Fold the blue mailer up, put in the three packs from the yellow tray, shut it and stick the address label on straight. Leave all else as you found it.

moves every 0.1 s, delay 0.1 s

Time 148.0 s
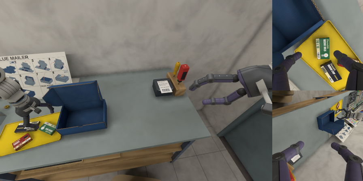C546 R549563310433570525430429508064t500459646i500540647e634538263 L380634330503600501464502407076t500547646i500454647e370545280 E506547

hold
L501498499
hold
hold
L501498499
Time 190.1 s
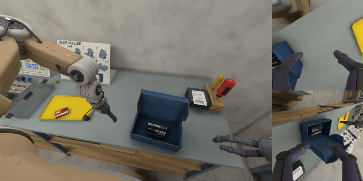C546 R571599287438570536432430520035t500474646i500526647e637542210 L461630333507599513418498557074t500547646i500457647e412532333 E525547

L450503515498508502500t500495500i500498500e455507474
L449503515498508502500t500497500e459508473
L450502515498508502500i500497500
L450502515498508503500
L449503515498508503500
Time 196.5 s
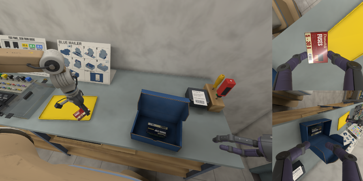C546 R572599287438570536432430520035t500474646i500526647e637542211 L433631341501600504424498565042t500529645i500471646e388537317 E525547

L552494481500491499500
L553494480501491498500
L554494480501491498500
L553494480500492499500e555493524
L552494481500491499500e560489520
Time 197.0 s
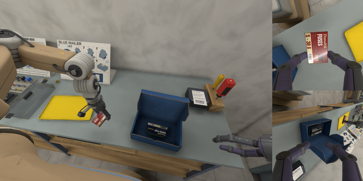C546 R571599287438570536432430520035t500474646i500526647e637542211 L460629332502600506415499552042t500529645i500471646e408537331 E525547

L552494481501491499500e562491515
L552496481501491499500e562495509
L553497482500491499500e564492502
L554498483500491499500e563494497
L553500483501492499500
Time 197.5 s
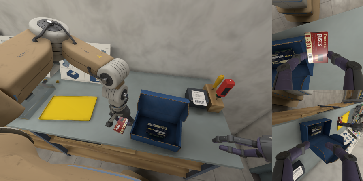C546 R571600287438570536432430520035t500474646i500526647e636543210 L490628322502600507407499537042t500529645i500471646e446533337 E525547

L552501485501493498500
L550502490501493498500
L548504497
L547506503500498499500
L543509509
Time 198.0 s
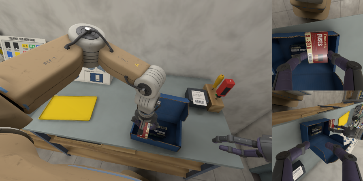C546 R571600287438570536432430520035t500474646i500526647e636542211 L513630318502600508404500528042t500529645i500471646e466536331 E525547

L538513512
L528519512
L518523511
L508526509
L502525506
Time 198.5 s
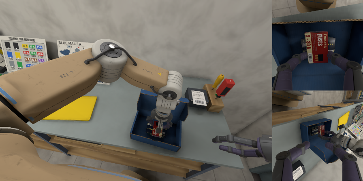C546 R571600287438570536432430520035t500474646i500526647e636542211 L529639324502600507404500528042t500529645i500471646e480542322 E525547

L498521503
L498516502
L498509501
hold
hold
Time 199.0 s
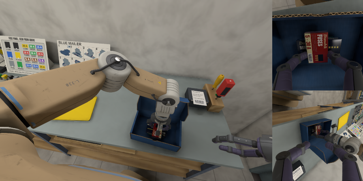C546 R571600287438570536432430520035t500474646i500526647e636542211 L530648325502600508404500528042t500529645i500471646e482549320 E525547

hold
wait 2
L496499499
hold
L496499500
hold
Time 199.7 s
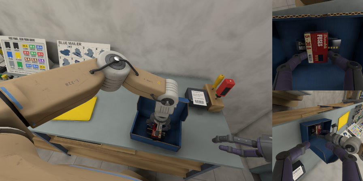C546 R571600287438570536432430520035t500474646i500526647e636542211 L529648325503600508404500528042t500529645i500471646e482549320 E525547

hold
Lt500484496i500524493
Lt500492498i500512497
Lt500501500i500500501
Lt500502500i500498500
Lt500504500i500496500
Lt500508500i500492499
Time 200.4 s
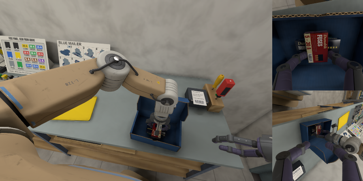C546 R571600287438570536432430520035t500474646i500526647e636542211 L529648325503600508404500528046t500532646i500469647e481549320 E525547

Li500493500
hold
Lt500501500i500499500
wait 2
L498494498
L498486497
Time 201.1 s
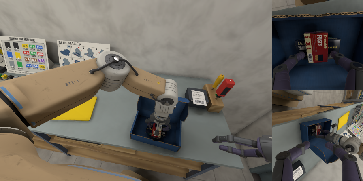C546 R571600287438570536432430520035t500474646i500526647e636542211 L529648325503600508404500528060t500539646i500462646e481549321 E525547

L496477495
L493473492
L486470490
L477470490499500499500
L466474492498500497500
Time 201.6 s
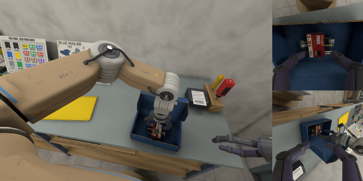C546 R571600287438570536432429520035t500474646i500526647e636542211 L525636322503600509404501528060t500539646i500462646e475541326 E525547

L456480495497500495500e450487525
L463487497497500495500
L479494498
hold
hold
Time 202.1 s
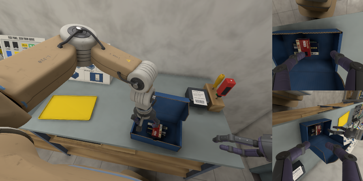C546 R571598286438570537432430520035t500474646i500526647e637542210 L512628320510599505404508528060t500539646i500462646e460536333 E525547

L499499499
hold
hold
hold
L498499500
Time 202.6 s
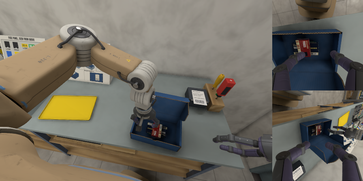C546 R571599287438570536432430520035t500474646i500526647e636542210 L512628320509599505404508528060t500539646i500462646e460536334 E525547

hold
hold
R497498501498501501500 L495498500500500499500t500499500i500501500
R490493511491507505500 L478496503498501494500t500488500i500512500
R482487523483515508500 L459494507496501489500
R476485530479519510500 L447495512494501485500t500488500i500512500
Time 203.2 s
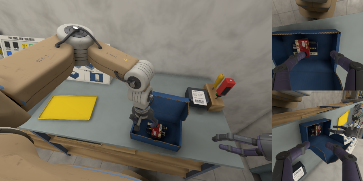C546 R569597290437570535437428530035t500474646i500526647e635542218 L506627321514599503405513529048t500532646i500467647e445537337 E525547

R476485530478520510500 L445496515493501483500t500498500i500503500
R478486528478519510500 L450497519492501483500t500491498i500514496e403507480
R480487527478519511500 L456498523492501482500t500498500i500504499e420506472
R480487527478520511500 L462499532490501479500t500489497i500515495e433506468
R481489526478520511500 L469501539489502475500t500500501i500498502e457510474
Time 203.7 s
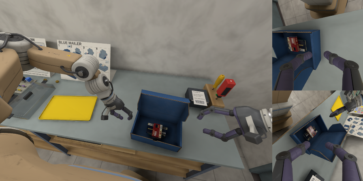C546 R559591305435570528467440573035t500474646i500526647e629541237 L483627331543590490414544526024t500522645i500481645e401541327 E525547

R481488526478520511500 L472501546489502472500t500494499i500508499e480511486
R481489526478520511500 L477503548490502473500t500504502i500494503e502517497
R481490525478520511500 L491510539493501480500e520522509
R481490524478520510500 L506517529496500488500
R482490521478519510500 L515521522498500493500
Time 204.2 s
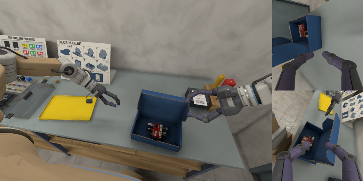C546 R550587317431568524503469595035t500474646i500526647e622541249 L474628351573564476438576518022t500520646i500482646e400547324 E525547

R481490521478520511500 L518522520498500495500
R481492521479520511500 L521520516499500497500
R482495521481518510500 L524517512
R483500522488512506500 L526514507500499500500
R485504524 L525511504
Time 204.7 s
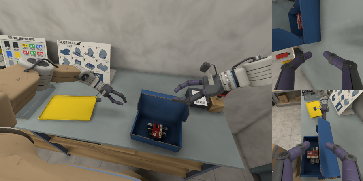C546 R540583329427564522537510592035t500474646i500526647e610541261 L482639361578557473445582517025t500522646i500479646e418560329 E525547

R487508525500501500500 L517506502
R488510526
R487511526 L501498498
R488510524
R493505515
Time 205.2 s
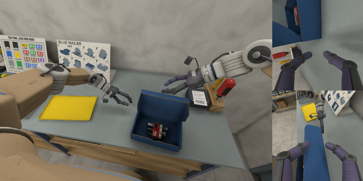C546 R532588344426564522540515590035t500474646i500526647e587537273 L489643363578557474445582516025t500522646i500479646e426564329 E525547

hold
hold
R501499496
hold
hold
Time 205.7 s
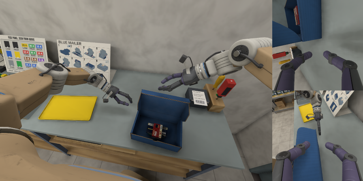C546 R531589348426564523540514590035t500474646i500526647e583536274 L489642363578558474445582516025t500522646i500479646e426564330 E525547

L501498497
R500499495 L503497495
hold
R500498495
hold
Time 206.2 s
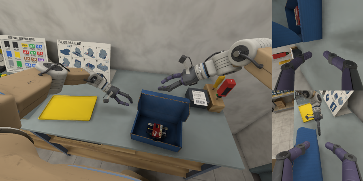C546 R531589348426564523540514590035t500474646i500526647e584536274 L490642362578558474445582516025t500522646i500479646e426563330 E525547

hold
R499506495 L507502496
R499514493 L513505494
R499518491 L516507492
R499516490 L516506492
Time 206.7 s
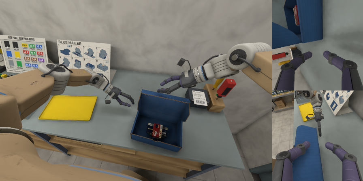C546 R530593347427564523540514590035t500474646i500526647e584538274 L493644361578557474445582516025t500522646i500479646e428565329 E525547

R496515485 L517506492
R495514480499500500500 L517505492
R495514477497499501500 L517504492
R495515477496498502500e509512494 L517503491
R494515477500498500500 L517502492
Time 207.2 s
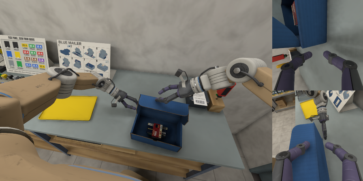C546 R528602339425563520539517590036t500473646i500526647e592548270 L502648358578557474445582516025t500522646i500479646e434568328 E525547

R494513477507498497500 L518501491
R494511477513497495500 L517501492
R494510477516497493500 L516500491
R495511478518497493500t500501499 L514500492
R495513479519498493500 L513499492
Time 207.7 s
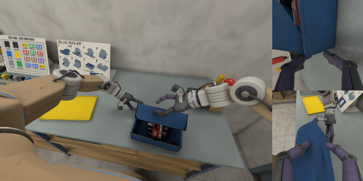C546 R524606329429565529536498593036t500473646i500526647e602556263 L510649355578557474445582516025t500522646i500479646e437570328 E525547

R495515480519497493500 L513498492
R496515482518497493500 L513498492
R496517483519497494500 L512498492
R496518484519496494500 L511498492
R496518485519496494500t500501501e505520480 L507498493
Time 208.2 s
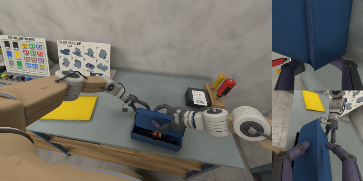C546 R521615320435559547528462588036t500473645i500526647e609569250 L516650352578558474445582516026t500522646i500479646e440570328 E525547

R497518486519497494500e503519480 Lt500499500
R498518489515499495500
R499518493510500497500
R500519496507500498500
R501518498505500499500 Lt500498500
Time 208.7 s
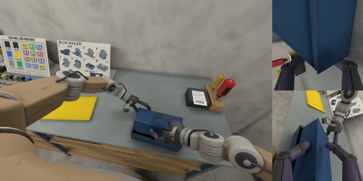C546 R520624316437552557522442578036t500474646i500526647e610578242 L517650352577558474445582516026t500523646i500479646e440570328 E525547

R500517499
R500516499500501500500
R500514499498501500500
R500514499498500500500
R500509500499500500500 Lt500498499
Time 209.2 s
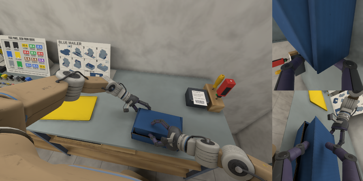C546 R520632314437553556522443579037t500472646i500526647e608582240 L517650352577558474445582516026t500522646i500479647e440570328 E525547

hold
Rt500503500
hold
R500499502500500500500t500497500i500506500 Lt500498500
R500499501494500502500t500495500i500507500
R500499500487500504500t500494500 Li500499500
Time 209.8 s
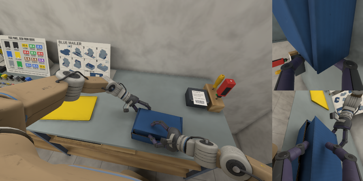C546 R520633314436553556522443579039t500471647i500527647e607582240 L517650352578558474445582516026t500522646i500479647e440571328 E525547

R501500498483500505500
R500500497482500505500t500498499
R499500496482499505500t500500499 Lt500499500
R499501495482499505500t500501500e494488518 Li500501500
R499501496483500504500
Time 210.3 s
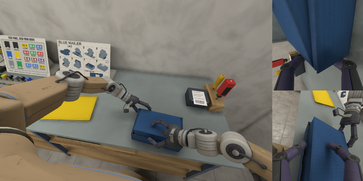C546 R519634312431561538526472592051t500465646i500533647e606577247 L517650351578558474445582516025t500520646i500478647e440571327 E525547

R500503495484500504500
R499506495487500503500 Lt500501500
R500507496491499502500
R499507496493499502500i500497500
R500507496493500502500 Lt500501500
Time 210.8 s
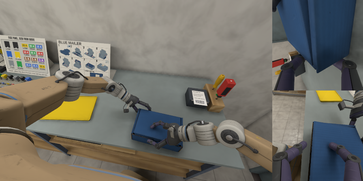C546 R519636311427564524527495596052t500466646i500535647e602575252 L517650351578557474445582516025t500521646i500479647e440571327 E525547

Ri500496500
R500501498
hold
Ri500497500
R500498498t500506500i500493500 L498497499t500499500i500501500
R500489498t500504500i500497500 L490494503t500495499i500506498
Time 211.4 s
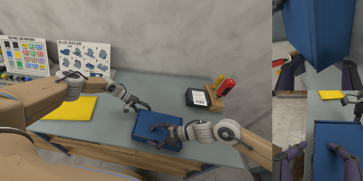C546 R519638310426564521527500596047t500468646i500532647e601575252 L517650351578558474445582516025t500521646i500479647e439570327 E525547

R501478499t500508498i500489497 L481490508t500499500i500501500
R506473501502500498500t500516495i500477493 L476484511t500495499i500507498
R513473502504501496500t500504500i500496500 L474478511t500501500i500499501
R524476505509505489500t500501502i500500503 L474469508i500498501
R533478506514508483500t500502501i500497501e523480493 L474461506
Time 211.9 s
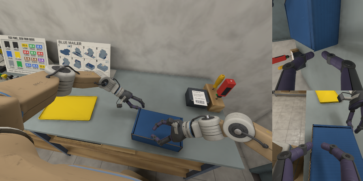C546 R523628311430567524528495596021t500479644i500517644e606571252 L507643356578558474444582516018t500518645i500484646e433566329 E525547

R540478507518509479500t500513496i500481493 L474458504498500500500
R543479508519509478500t500500501i500502500 L476460501496497501500
R545481509519509478500t500495502 L483469496488491502500
R544482509518509479500i500512504 L489478490479484504500
R545485510517509479500 L493484487474480506500
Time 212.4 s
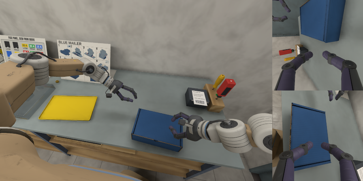C546 R544619316462574555533455583021t500480646i500518645e617563247 L496626358579557475442581502022t500520646i500481647e415555330 E525547

R545489512517509480500 L494486486474479506500e479498492
R543495514515508483500 L495487486475479506500
R543499515513507485500e509503485 L495487485474479506500
R544501517512507486500e508502486 L494486485474479506500
R544502518512506487500 L494486486474479505500
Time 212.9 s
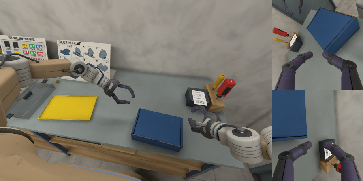C546 R567615324493564576525427564026t500478646i500521646e622562240 L493619352581556480444562446022t500520646i500481647e403553326 E525547

R544504517511506487500 L494486486474479505500
R544504517512506486500 L495487486474479506500
R544503518512506486500 L495487486474479506500
R542502516512505487500e496504503 L495487487476480506500
R528501510508504492500 L497491491484487503500
